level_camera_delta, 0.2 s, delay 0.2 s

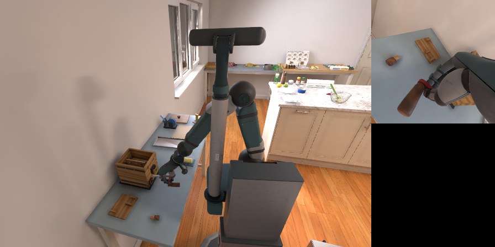R -120 736 646, 9 99 6, -100 9 1, 3, tips 15 38 123, 21 56 124, 5 56 125. Base. Camera 908, -2 51 86, 100 4 0

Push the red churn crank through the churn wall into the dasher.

R500500500500500500497t500514495i499491496m500491495 B503500470
